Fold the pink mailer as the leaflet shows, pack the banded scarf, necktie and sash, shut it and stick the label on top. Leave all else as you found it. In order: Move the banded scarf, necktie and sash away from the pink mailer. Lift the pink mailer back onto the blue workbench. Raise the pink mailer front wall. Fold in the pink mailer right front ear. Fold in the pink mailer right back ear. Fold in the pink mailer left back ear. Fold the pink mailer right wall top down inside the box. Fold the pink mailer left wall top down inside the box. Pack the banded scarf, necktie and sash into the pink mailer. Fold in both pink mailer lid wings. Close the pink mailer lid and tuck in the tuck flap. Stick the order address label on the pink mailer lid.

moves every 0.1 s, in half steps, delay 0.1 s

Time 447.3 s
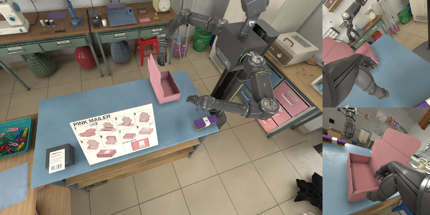C558 R522700484519594470458481411043t513511604i518567606m504567605r490569602l477570592e566658577 L570705388502600503535502406071t513503604i518419605m503419605r490419602l477421590e648656352

R480500538481540479500e526498529 L604502421498490500500
R482500539481540479500 L594520429498490500500
R480500538481538479500 L569558447
R481500536483538479500 L542582471
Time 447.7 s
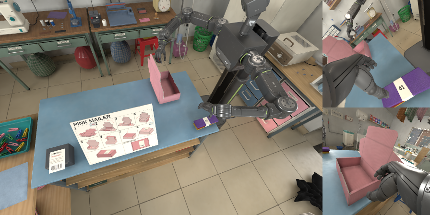C558 R518700490522586455436478427043t513511604i518567606m504567605r490569602l477570592e571658583 L588705374501600501541501409071t513503604i518419605m503419605r490419602l477421590e667652352

R477502533483540479500 L517566488
R478502530483540477500 L507534496
R481500528481540477500
R483498527481540479500
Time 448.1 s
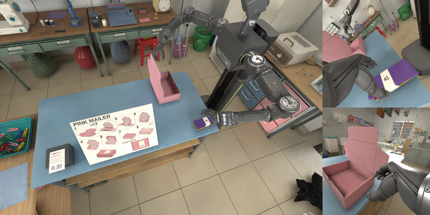C558 R514700495521578441418481446043t513511604i518567606m504567605r490569602l477570592e575658587 L592716370502600501542500409071t513503604i518419605m503419605r490419602l477421590e670653353

R482498522481540479500
R479500519483538479500
R478502515483538479500
R476502513483540479500e494474499
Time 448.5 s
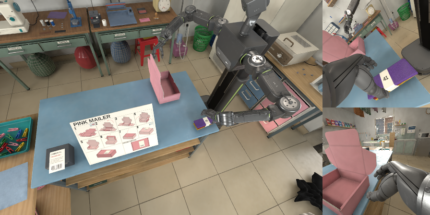C558 R510699499514567427405489472043t513511604i518567606m504567605r490569602l477570592e578657589 L593716370502600501542500409071t513503604i518419605m503419605r490419602l477421590e670653353

R477502511483540479500e493474496
R480500507482536481500e491482494
R487500503487524486500e495490497
hold
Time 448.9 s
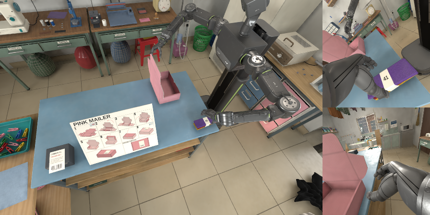C558 R506700501504557418400499494043t513511604i518567606m504567605r490569602l477570592e577653589 L593716370502600501542500409071t513503604i518419605m503419605r490419602l477421590e670653353

R500498502
hold
hold
hold
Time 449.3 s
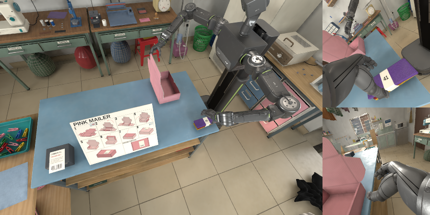C558 R505699501503556417400501497043t513511604i518567606m504567605r490569602l477570592e577653589 L593716370502600501542500409071t513503604i518419605m503419605r490419602l477421590e670653353

hold
L504498501
L506496501
hold
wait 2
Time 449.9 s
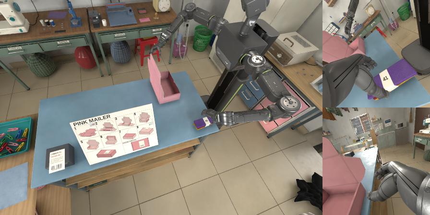C558 R505699501503556417400501497043t513511604i518567606m504567605r490569602l477570592e577653589 L593716371502600501542500409071t513503604i518419605m503419605r490419602l477421590e670653353

L500522506500506502500
L499546512499512504500t500502500i500497500m500497500r500497500l500495498
L499564512499512504500
L500568508498510501500
L501568504
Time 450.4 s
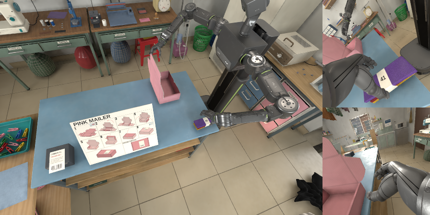C558 R505699501503556417400501497043t513511604i518567606m504567605r490569602l477570592e577653589 L593724372501600501536500407075t513504604i518416605m503417605r490416602l477417588e667655352

L501564502
L501544502
L502522500
hold
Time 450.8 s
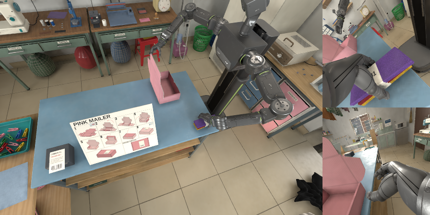C558 R505699501503556417400501497043t513511604i518567606m504567605r490569602l477570592e577653589 L593734372501600500535500406076t513505604i518416605m503416605r490416602l477416588e664657352

hold
hold
Lt500496500i500503500m500503500r500504500l500502501
Lt500494500i500505500m500506500r500506500l500504502
Lt500494500i500505500r500506500
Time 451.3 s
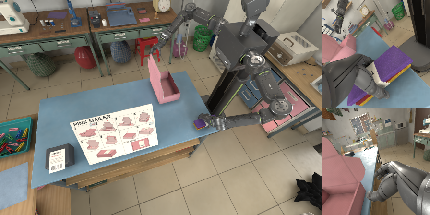C558 R505699501503556417400501497043t513511604i518567606m504567605r490569602l477570592e577653589 L593734372501600500535499406069t513501604i518419605m503419605r490419602l477418589e664657352

Lt500494500i500505500m500505500r500506500l500504502
Lt500494500i500505500m500505500r500506500l500504502
Lt500494500i500505500m500505500r500506500l500504502
Lt500494500i500505500m500505500r500506500l500499500
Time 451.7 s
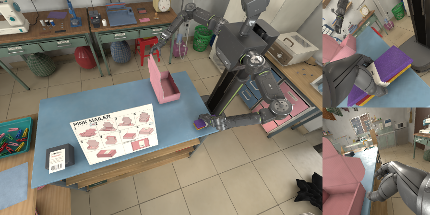C558 R505699501503556417400501497043t513511604i518567606m504567605r490569602l477570592e577653589 L593734372501600500535499406058t513495604i518425605m503425605r490426602l477422591e664657352

Lt499500500i500505500m500505500r500505500
Li500505500m500505500r500505500
Lt500498500i500501500m500500501r499500500l500501500
Lt501488500i500502500m501500500r499500500
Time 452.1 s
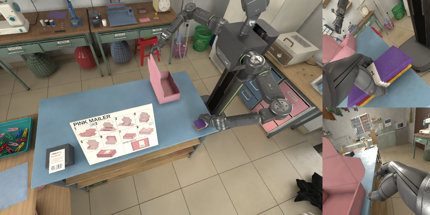C558 R505699501503556417400501497043t513511604i518567606m504567605r490569602l477570592e577653589 L593734372501600500535499406054t513496604i518429605m503430605r490431602l477422591e664657352

Lt501481499i500505500m500501500r500501500
Lt501478498i500508500m500504499l499500500
Lt500480498m500505499r501503500
Li500509499l500501500
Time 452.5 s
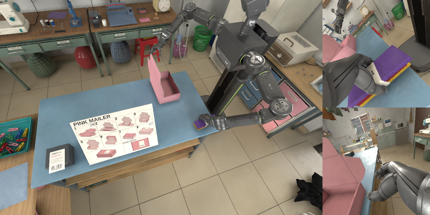C558 R505699501503556417400501497043t513511604i518567606m504567605r490569602l477570592e577653589 L593734372500600500535499406051t514493604i518429606m503429605r489430602l477424591e664657352

Lr500503500
Ll501500500
Lt499481498
L502498500
R502490500e498494500 L502490500e496488499
R502474500e498478500 L502474500e496472499
R502456500e498460500 L502456500e498456500
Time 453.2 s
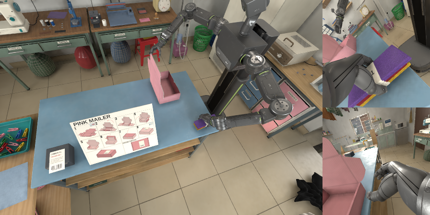C558 R505698501503556417400501497043t513511604i518567606m504567605r490569602l477570592e577652589 L593733372501600500535499406051t514493604i518429605m503429605r489430602l477424591e664655352

R502440500e500448500 L501440502e502448500
R504436501e500444500 L501434502e502446500
R502438500e498444500 L501436502e500446500
R502444500e498446500 L502442500e500446500
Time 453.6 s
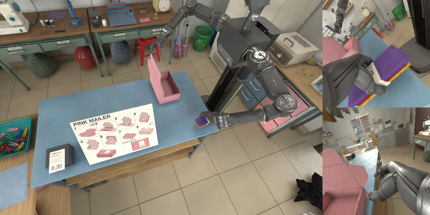C558 R505689501503556417400501497043t513511604i518567606m504567605r490569602l477570592e578645589 L593724372500600499535499406051t514493604i518429605m503429605r489430602l477424591e664649352

R502448500e499448498 L502448500e498448500
R502450500e499448498 L502450500e496450499
R504460501e497452497 L502460500e494452500
hold
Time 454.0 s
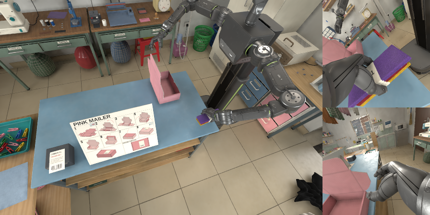C558 R505679501503556417400501497043t513511604i518567606m504567605r490569602l477570592e577634589 L593714372501600500535499406051t514493604i518429605m503429605r489430602l477424591e664637352

R502490500
hold
hold
hold
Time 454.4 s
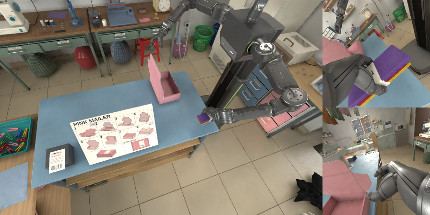C558 R505678500503556417400501497043t513511604i518567606m504567605r490569602l477570592e577632589 L593713372501600500535499406051t514493604i518429605m503429605r489430602l477424591e664636352

L501496502
L499494506500498500500t498481498l501500500
L481482526500486500500
L463468550500472502500
L446458569500462502500
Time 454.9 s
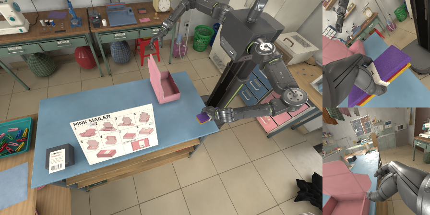C558 R505678500503556417400501497043t513511604i518567606m504567605r490569602l477570592e577632589 L590711376501600499541499409051t513493604i518429605m503429605r489430602l477423591e664635352

L440456576501458502500
L437464579502458500500l501499500
L435472579502458500500
L428482581500458502500
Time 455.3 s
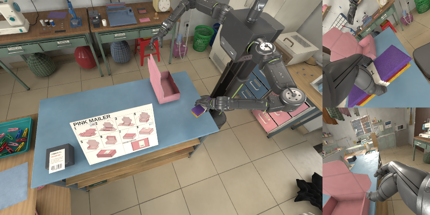C558 R505678501503556417400501497043t513511604i518567606m504567605r490569602l477570592e577632589 L581705387501600500560499420051t513493604i518429605m503429605r489430602l477423591e661636352

L423488584500458502500e426510500
L418490587501458502500
L414490588501458502500
L410494589500456502500
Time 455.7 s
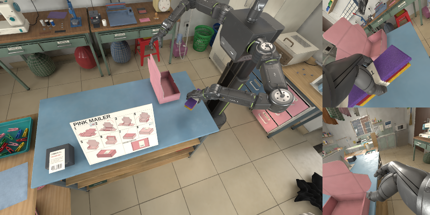C558 R505678501503556417400501497043t513511604i518567606m504567605r490569602l477570592e577632589 L567703401501600500578499437051t513493604i518429605m504429605r489430602l478423591e649638352

L408494588500456502500
L410494587499456504500
L413494585499458504500t500481498m500504500l499499500
L420496581499458504500e391528555
